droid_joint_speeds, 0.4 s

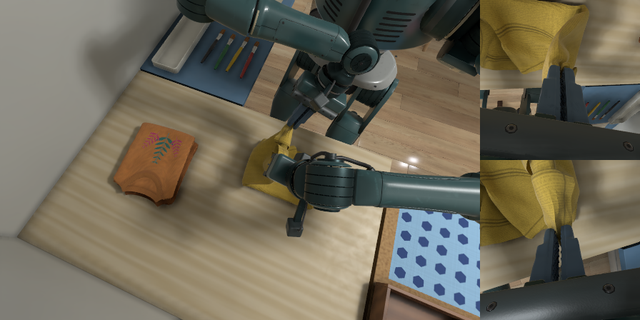R joints 98 3 -100 121 -102 98 100, 320 3 160, 36 -20 -91, 24 -92 30, 5. L joints 90 30 -92 88 -68 78 -112, 461 54 173, -22 -34 -91, 26 -92 29, 3. Torso joints 398. Base. Camera 659 84 684, -31 -22 -93, -61 79 1

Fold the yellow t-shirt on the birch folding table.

[-0.09, -0.32, -0.10, -0.26, -0.03, 0.04, 0.05, 1.00, -0.13, 0.28, 0.01, 0.18, -0.04, -0.12, -0.15, 0.95, 0.000, 0.000, 0.000, 0.000]
